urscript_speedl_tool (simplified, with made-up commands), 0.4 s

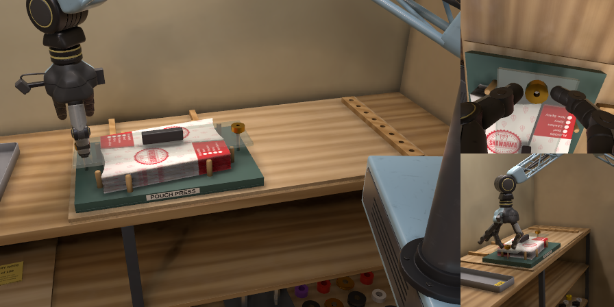R -321 478 919, 0 100 0, -35 0 94, 36, tips 0 -31 176, 30 124 158, 0 29 178, -30 123 159. Camera 582, -1 49 87, 100 1 0

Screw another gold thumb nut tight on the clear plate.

speedl(in_tool([0.001, 0.000, -0.001, -0.01, 0.00, -1.75]), a=5)
rq_move(195)
set_thumb([0.000, 0.000, 0.000])
set_index([0.000, 0.000, 0.000])
set_middle([0.000, 0.000, 0.000])
set_ring([0.000, 0.000, 0.000])
